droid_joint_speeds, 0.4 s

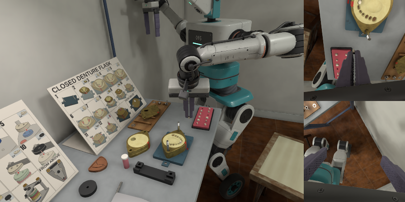R joints 158 48 -114 106 -41 106 -124, 310 -230 336, 0 0 -100, 0 -100 0, 128. L joints 118 61 -119 88 124 -90 77, 432 329 104, -20 -29 -94, 82 -58 0, 5. Torso joints 319. Base. Camera 786 852 497, -32 -83 -46, -91 41 -9

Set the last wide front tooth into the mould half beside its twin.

[0.01, 0.00, 0.00, 0.00, 0.01, 0.01, 0.00, 0.00, -0.34, -0.33, -0.01, -0.95, 0.10, -0.01, -0.47, 1.00, -0.003, 0.000, 0.000, 0.000]
